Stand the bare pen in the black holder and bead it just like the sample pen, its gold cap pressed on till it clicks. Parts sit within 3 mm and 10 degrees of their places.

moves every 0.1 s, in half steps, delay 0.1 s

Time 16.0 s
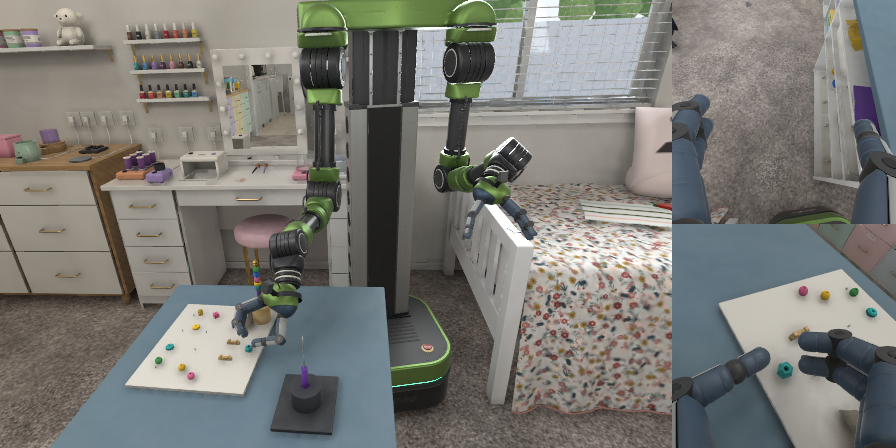C524 R449642422436557448425470559022t500480629i512520630m488519631e490604546 L598603468497564423400500504126t500575645i512426647m488426647e601605586

hold
R501498502
hold
R501504502
R501516502500498500500
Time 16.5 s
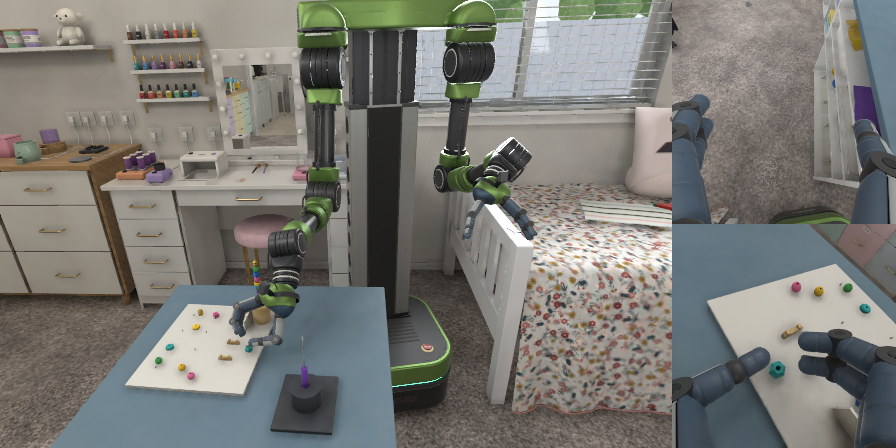C524 R448642423436558449426469559022t500480629i512520630m488519631e490604546 L598603468497564423400500504126t500575645i512426647m488426647e601605586

R501524502
R501528502
R501526502500498500500t500505500i500495500m500495500
R500524500
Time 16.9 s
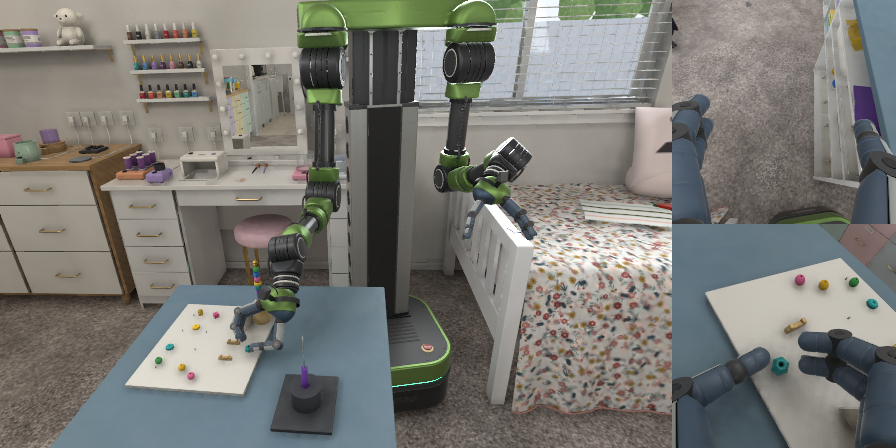C524 R448646423436558449425469558021t500481629i512519630m488518631e490604546 L598603468497564423400500504126t500575645i512426647m488426647e601605586

R501518502
R500510500t500501500i500499500
R501504502t500503499i500498500m500498499
Rt500501500m500499500
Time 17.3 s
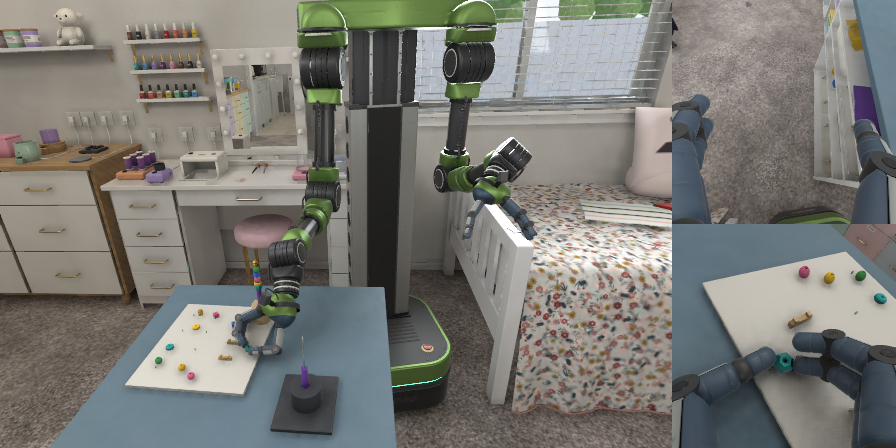C524 R448649423437558449425469558013t500485629i512515630m488514631e490604545 L598603468497564423400500504126t500575645i512426647m488426647e601605586

Rt500505500i500495500m500495500
Rt500499500m500499500
Rt500499500i500495500
Ri500495500m500500499
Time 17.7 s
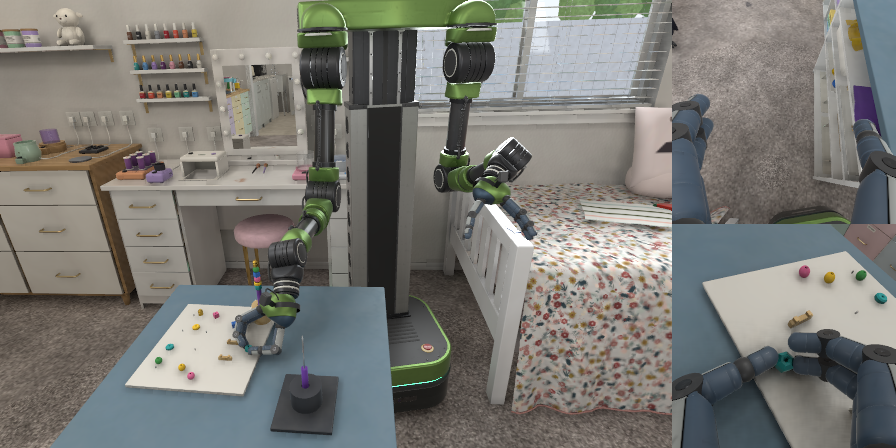C524 R448649423437558449425469558010t500485630i512511630m488514631e490604545 L598603468497564423400500504126t500575645i512426647m488426647e601605586

Ri500495500
Ri500495500
Rt500501499i500500499m500499499
Rt500502499i500501499m500498499
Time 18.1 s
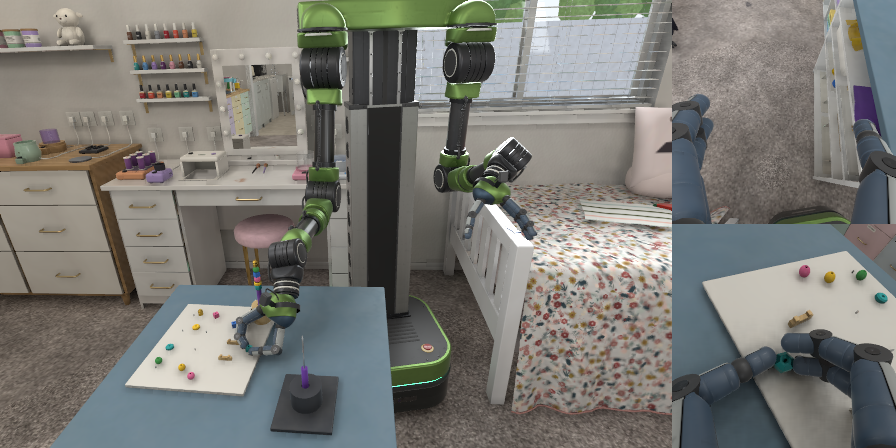C524 R448649423437558449425469558008t500485629i512506630m488514631e490604545 L598603468497564423400500504126t500575645i512426647m488426647e601605586

R501494502t500503499i500501499m500497499
R501482502
R502464499
R507444494501498502500
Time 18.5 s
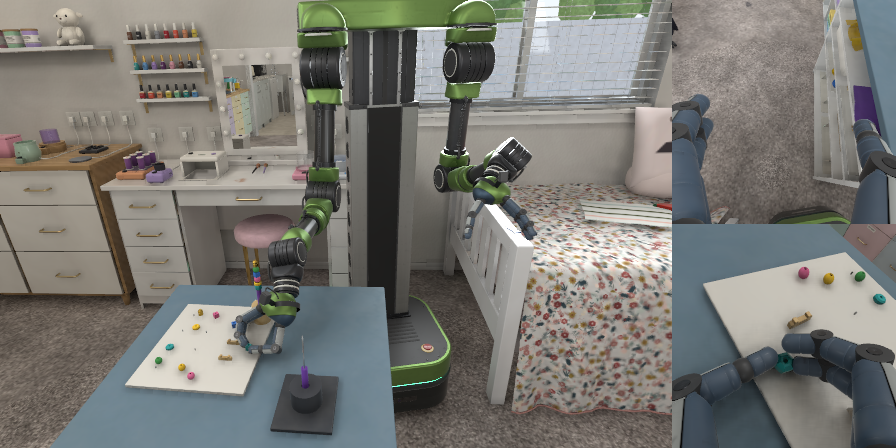C524 R448647423437558449425469558007t500486629i512507630m488513631e490604546 L598603468497564423400500504126t500575645i512426647m488426647e601605586

R520424482501496502500
R537410462501492504500
R552400445503488503500
R564396435505486503500
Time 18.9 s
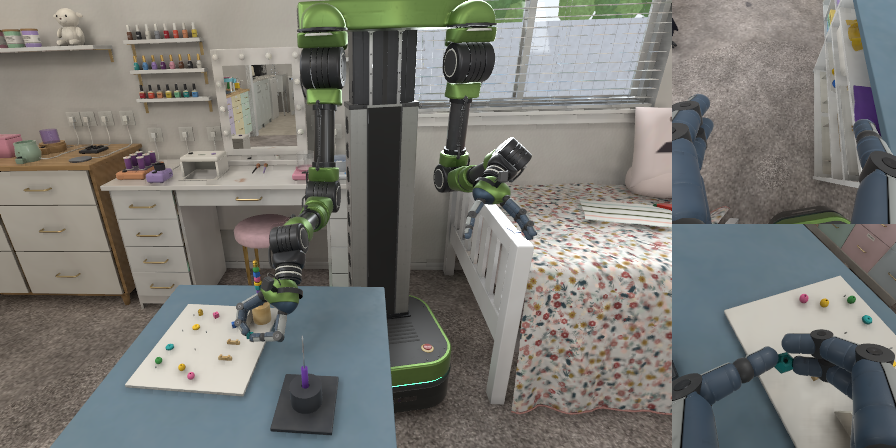C524 R453634417438557447423467555006t500486629i512507630m488513631e490603542 L598603468497564423400500504126t500575645i512426647m488426647e601605586

R569394429505484503500
R572394426503484503500
R573398424504484505500
R578404420504484505500
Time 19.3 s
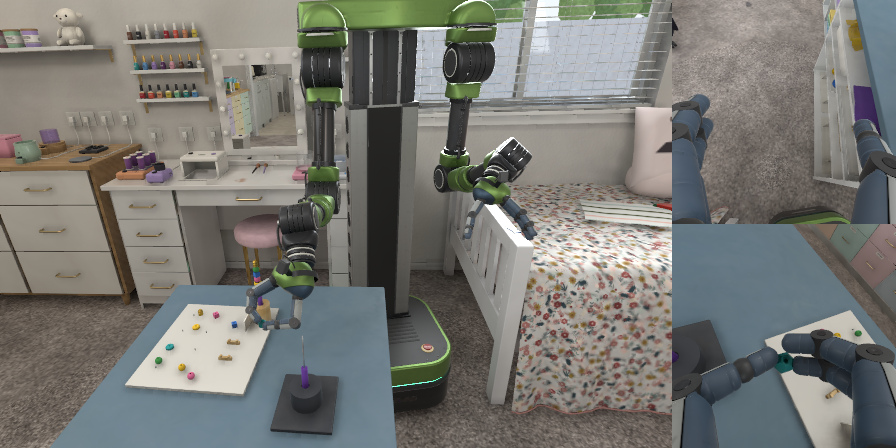C524 R464617405441557443419464547006t500486629i512507630m488513631e490599529 L598603468497564423400500504126t500575645i512426647m488426647e601605586

R578422420506482505500
R576450425505482503500
R567476432503484503500
R557494445503488503500
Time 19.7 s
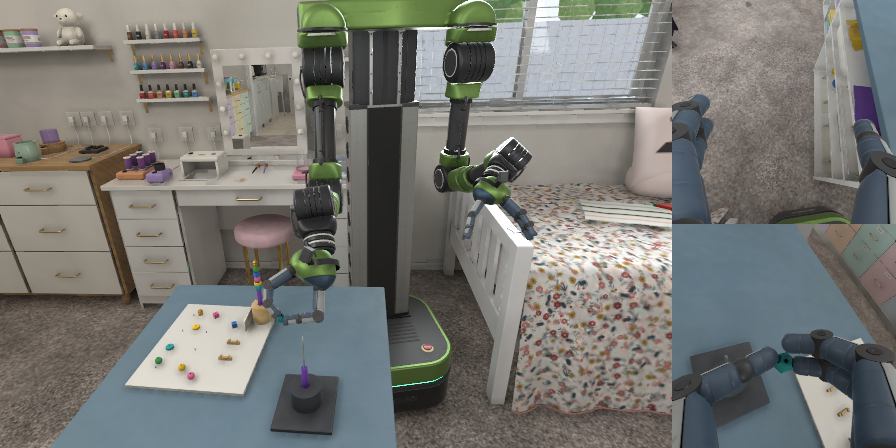C524 R476608392446558439416461538006t500486629i512507630m488513631e493593516 L598603468497564423400500504126t500575645i512426647m488426647e601605586

R540500461501490502500
R525500478
hold
hold
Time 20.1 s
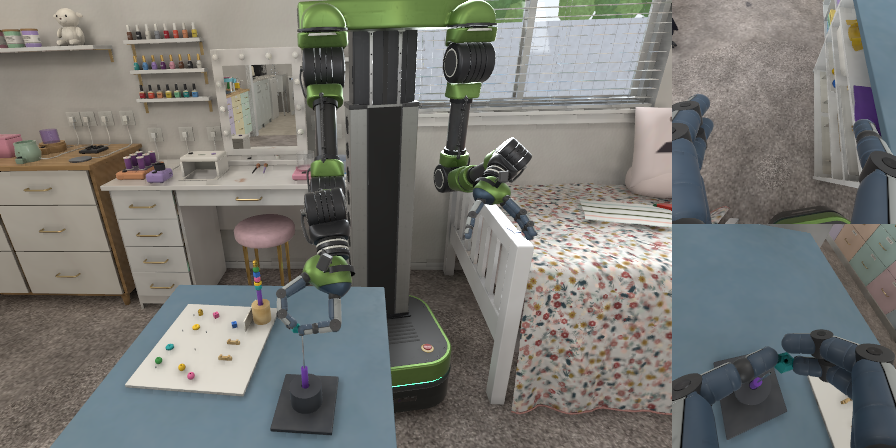C524 R481608387447557437415460535006t500486629i512507630m488513631e494591512 L598603468497564423400500504126t500575645i512426647m488426647e601605586

Rt500501500
hold
Rm500497499
hold
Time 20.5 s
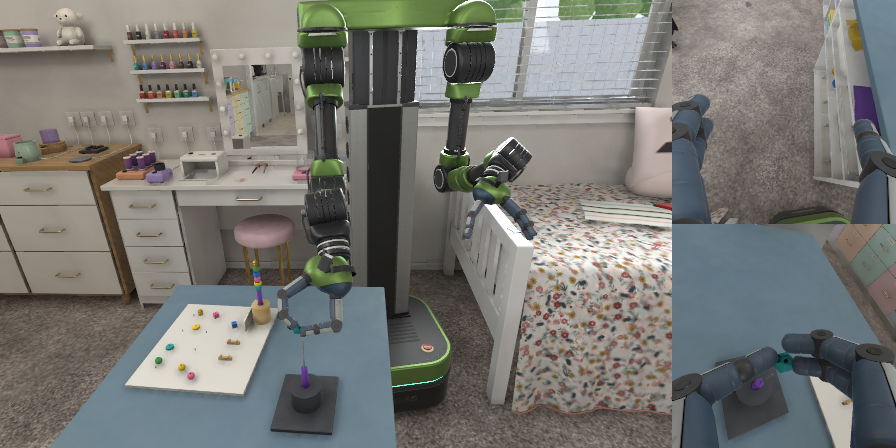C524 R482608387448557437415460534007t500486629i512507630m488513631e494591512 L598603468497564423400500504126t500575645i512426647m488426647e601605586

R498498501t500502499i500499500
R496498501
hold
hold
hold
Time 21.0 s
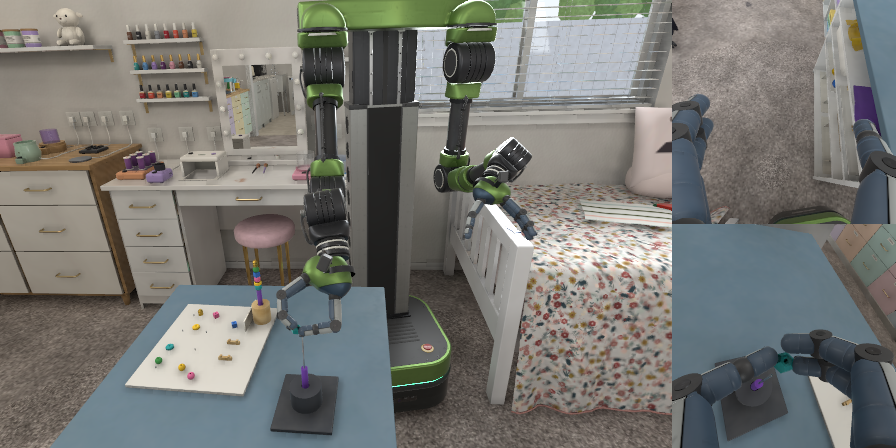C524 R481608387448557437415460534006t500486629i512506629m488513631e494591512 L598603468497564423400500504126t500575645i512426647m488426647e601605586

R508502506498500499500
R513508509494502495500
R516512510
R511514507496502495500
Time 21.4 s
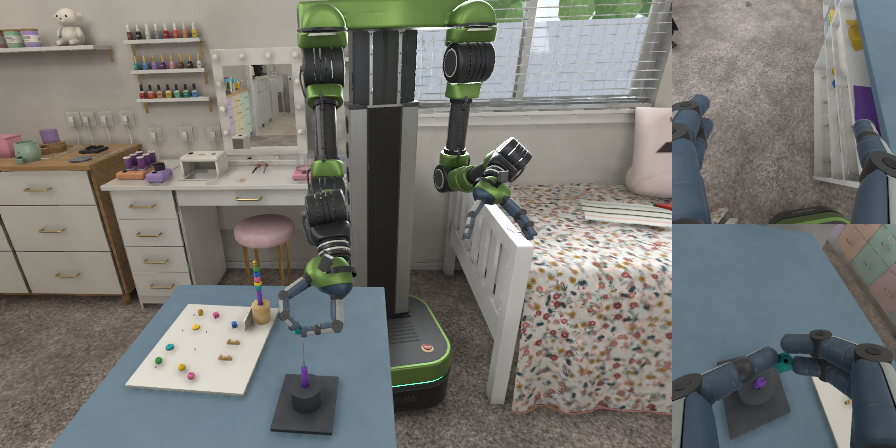C524 R483609387448557436415462536006t500486629i512506629m488513631e495592513 L598603468497564423400500504126t500575645i512426647m488426647e601605586

R506514507
R503516503
R501524502
R501534502
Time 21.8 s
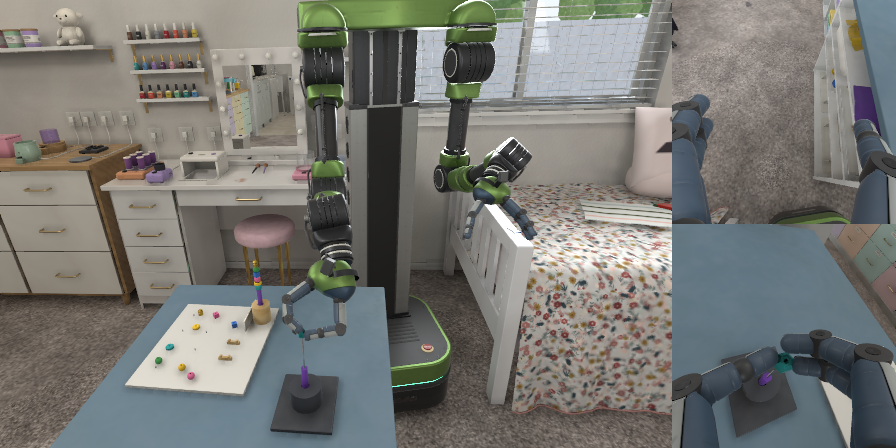C524 R483612388449557436414464536006t500486629i512506629m488513631e495592514 L598603468497564423400500504126t500575645i512426647m488426647e601605586

R499548502
R498558501
R498564501
R498562501
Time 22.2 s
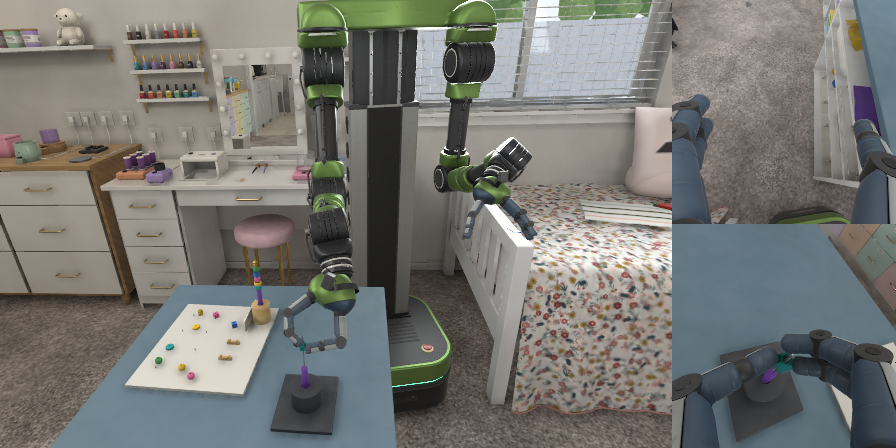C524 R483621388449557436414464536006t500486629i512506629m488513631e495593516 L598603468497564423400500504126t500575645i512426647m488426647e601605586

R499552502
R499538502
Rt500501500m500499500
R501510502t500499500i500501500m500501500
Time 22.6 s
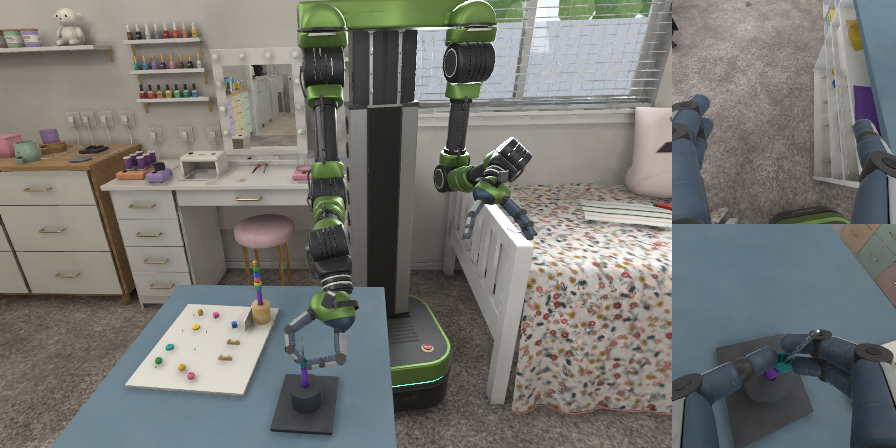C524 R483628388449557436414464536006t500486629i512506629m488513631e495593516 L598603468497564423400500504126t500575645i512426647m488426647e601605586

R501502502t500498500i500503500m500502500
Rt500496500i500504500m500504500
Rt500495500i500505500m500505500
Rt500494500i500511501m500506500
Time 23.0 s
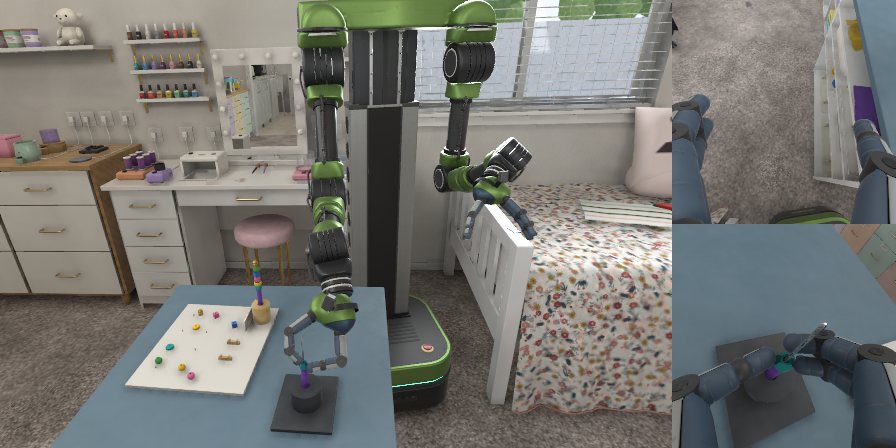C524 R483629388449557436414464536013t500483629i512509629m488516631e495593516 L598603468497564423400500504126t500575645i512426647m488426647e601605586

Rt500496500i500510501m500504500
hold
hold
Ri500502500
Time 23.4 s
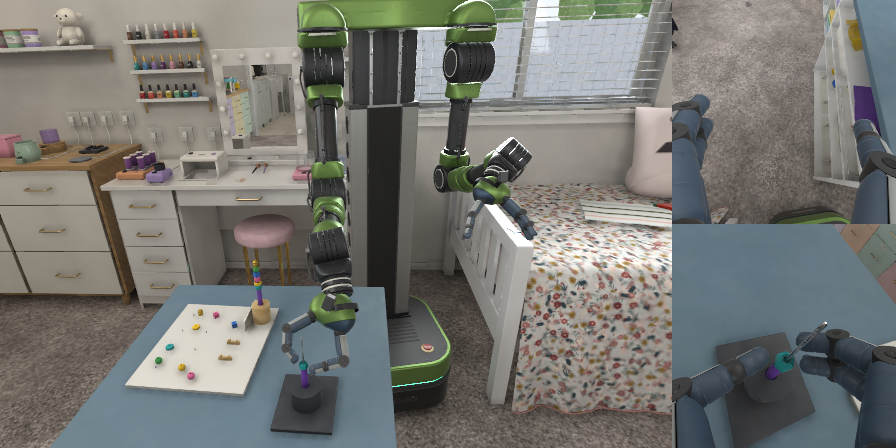C524 R483629388449557436414464536024t500479629i512520630m488520631e495593516 L598603468497564423400500504126t500575645i512426647m488426647e601605586

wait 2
R505492524
R507486544m500499499
R499486561501502498500
R482490566505506494500m500499500
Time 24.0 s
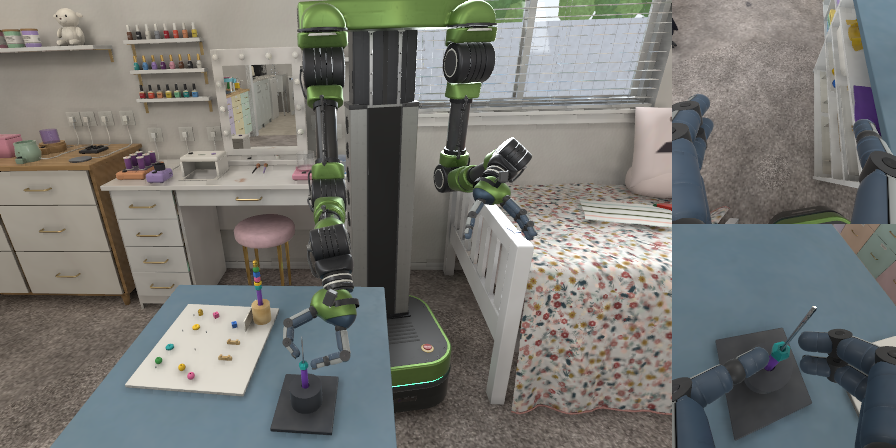C524 R484628393449558436414464536024t500479629i512520630m488520630e495596521 L598603468497564423400500504126t500575645i512426647m488426647e601605586

R454500568512514486500
R426512568519520480500
R404520570523524472500
R389524575524526470500
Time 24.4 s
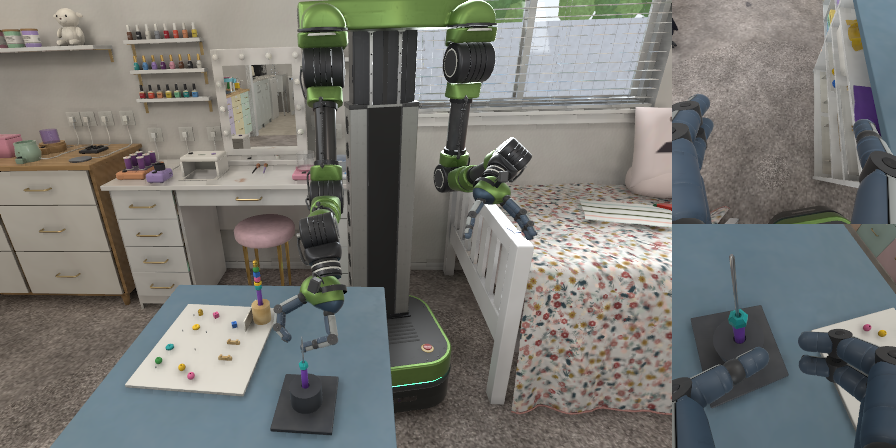C524 R474629404450568446414469541024t500479629i512520630m488519631e492598527 L598603468497564423400500504126t500575645i512426647m488426647e601605586

R382524579526526467500
R380526580527526465500
R378524580527526465500
R378526580526526463500
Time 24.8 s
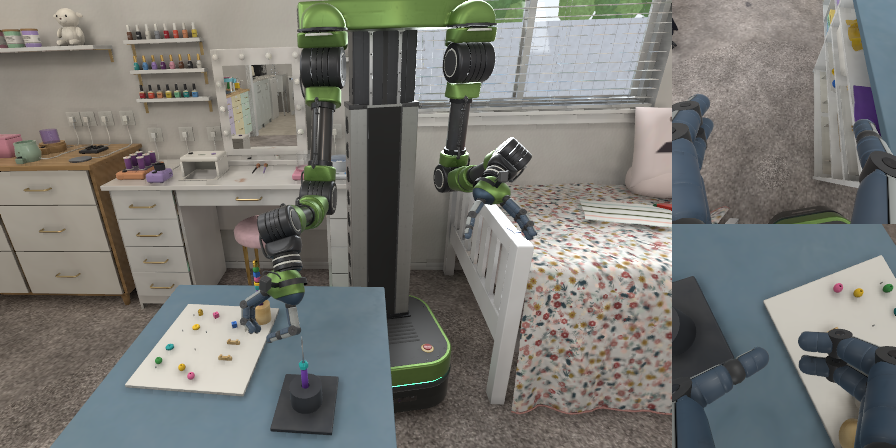C524 R455634417458583463416479550024t500479629i512520630m488519631e485599528 L598603468497564423400500504126t500575645i512426647m488426647e601605586

R378526580526524463500
R378526580525524463500
R378526580524522462500
R378526580522520462500
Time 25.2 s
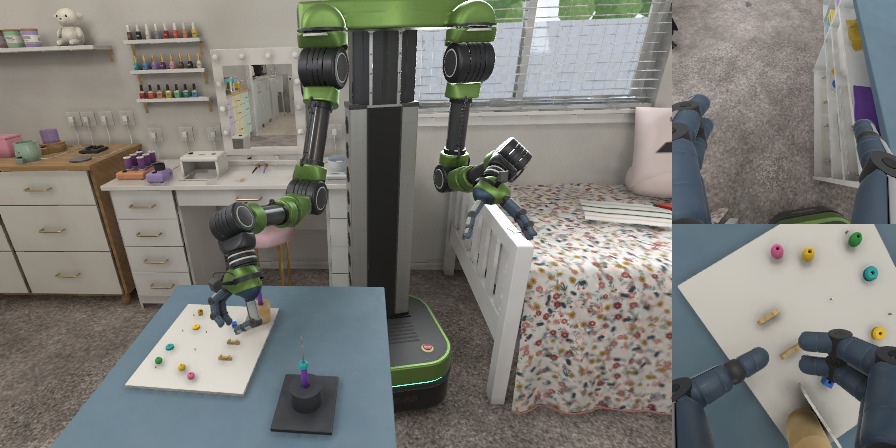C524 R436639430473594480420489559024t500479629i512520630m488519631e476597527 L598603468497564423400500504126t500575645i512426647m488426647e601605586

R384526579520518463500
R394524571519516465500
R413518559515514473500
R436512544511510480500
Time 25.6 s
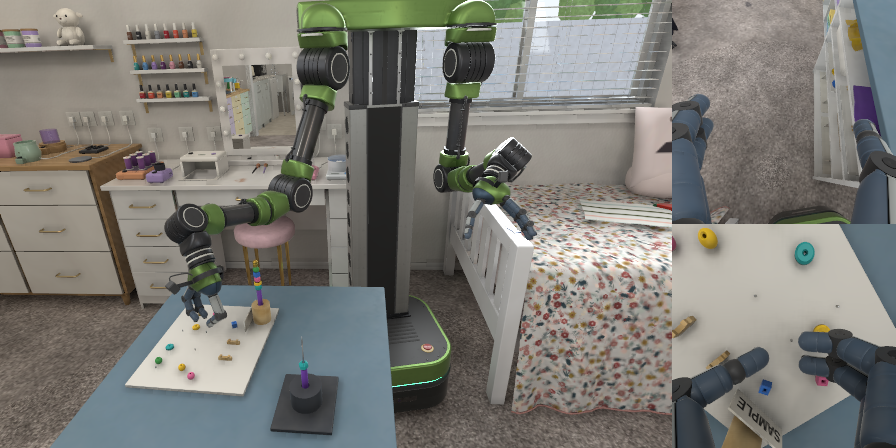C524 R418643442492599492424499565024t500479629i512520630m488519631e464593525 L598603468497564423400500504126t500575645i512426647m488426647e601605586

R462506528507506488500
hold
hold
R499498504
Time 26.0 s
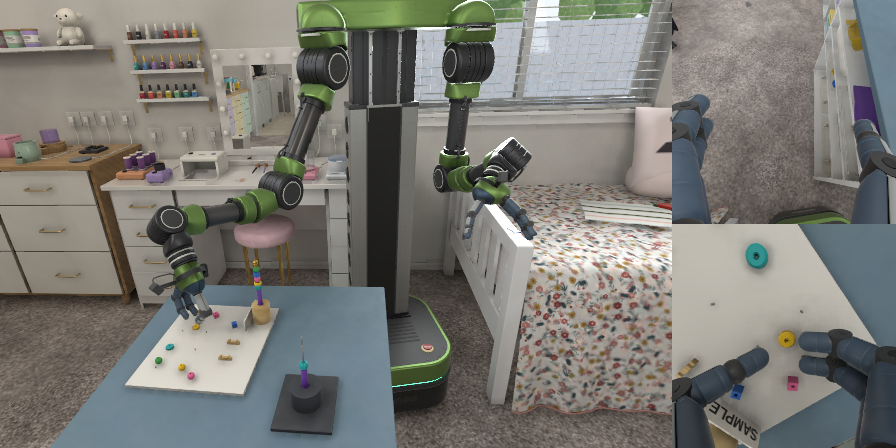C524 R414644445497600495426501567024t500479629i512520630m488519631e460591524 L598603468497564423400500504126t500575645i512426647m488426647e601605586

hold
hold
R501510502
R501520502
R502526501502500501500
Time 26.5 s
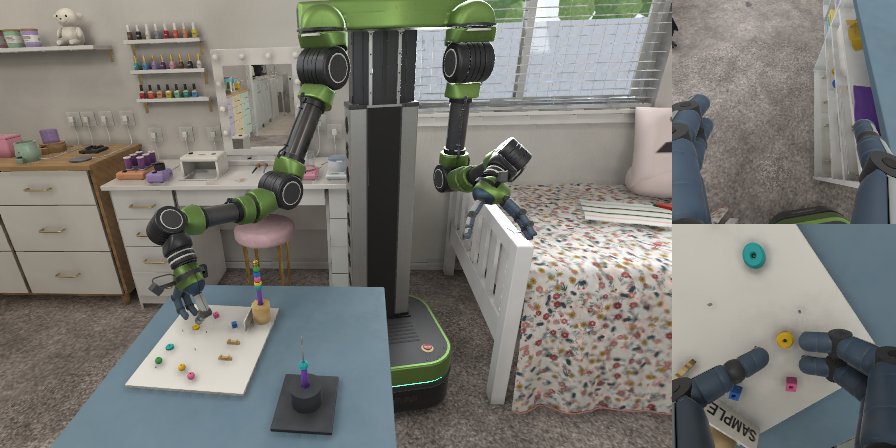C524 R414646446497600495426501567024t500479629i512520630m488519631e460591524 L598603468497564423400500504126t500575645i512426647m488426647e601605586

R501526502
R502524501
R501520502
R502512501
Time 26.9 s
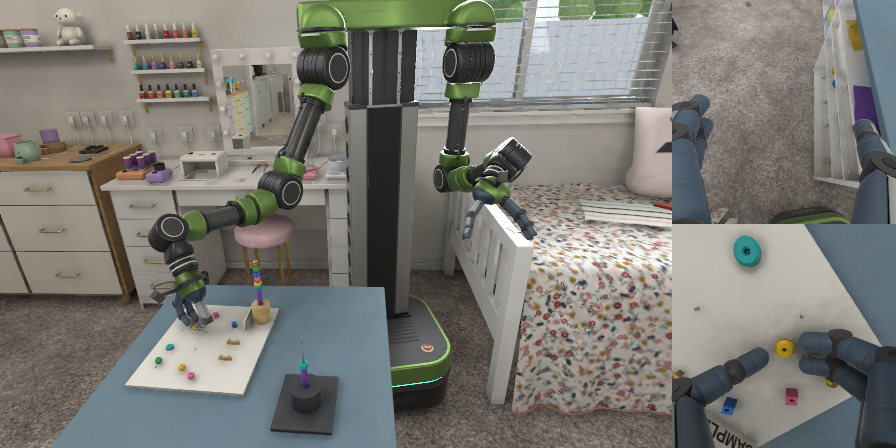C524 R414650446496600497426500567024t500479629i512520630m488519631e460590524 L598603468497564423400500504126t500575645i512426647m488426647e601605586

hold
hold
Rt500504500i500496500m500495500
R501500502t500505500i500495500
Rm500495499
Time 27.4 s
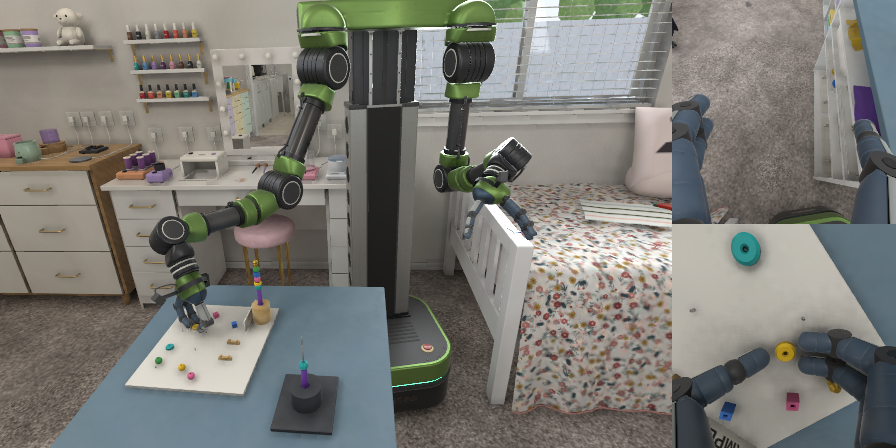C524 R414651445496600496426500567018t500482629i512518630m488516631e460590524 L598603468497564423400500504126t500575645i512426647m488426647e601605586

Rt500504500i500495500m500495499
Rt500504501i500495500m500495500
Rt500504501i500495500m500495500
Rt500504501i500495500m500495500
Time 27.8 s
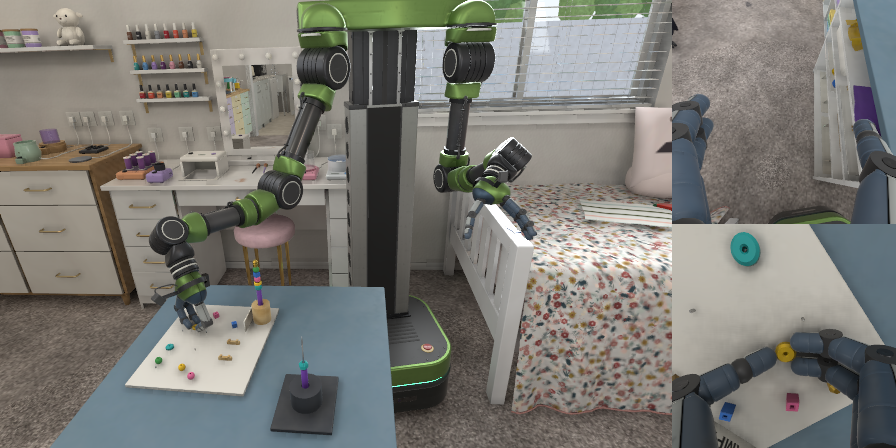C524 R414651445496600496426500567008t500486629i512512631m488511631e460590524 L598603468497564423400500504126t500575645i512426647m488426647e601605586

Rt500499500i500495500m500499500
Rt500501499i500499499m500499499
Rt500502498
Rt500502499
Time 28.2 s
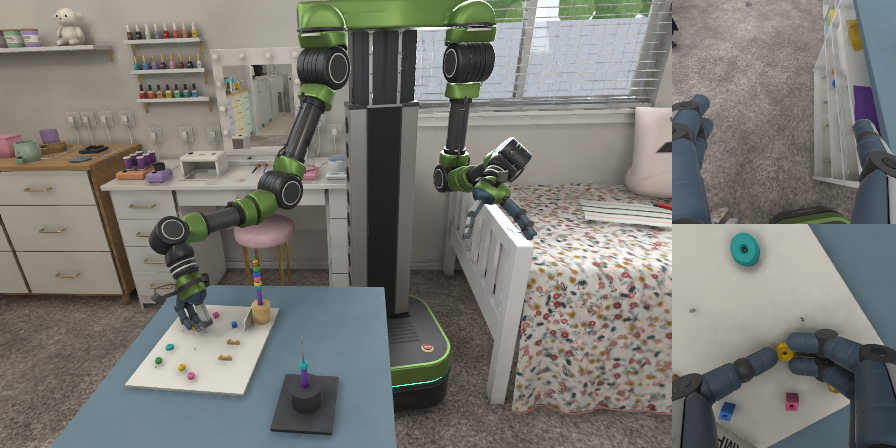C524 R413651445496600496426500567007t500487629i512511631m488511631e460590524 L598603468497564423400500504126t500575645i512426647m488426647e601605586

hold
hold
R502488501
R502474501
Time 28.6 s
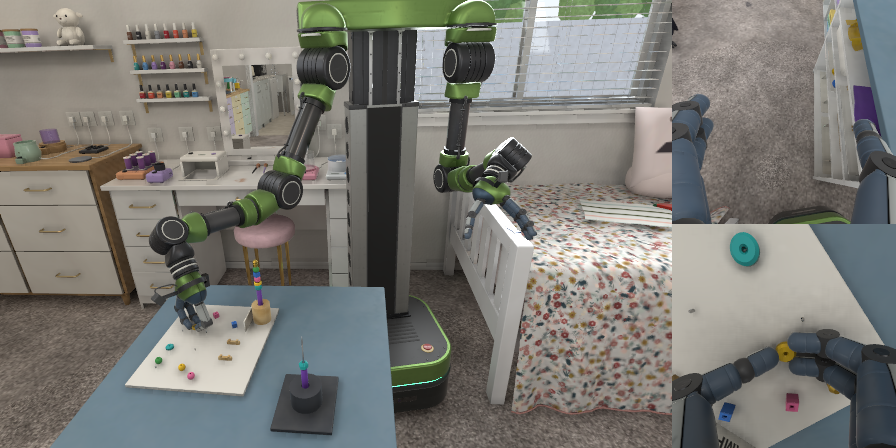C524 R414651446496600496426500567007t500487629i512512631m488511631e460590524 L598603468497564423400500504126t500575645i512426647m488426647e601605586

R506456498
R514446492
R537444476
R558446458
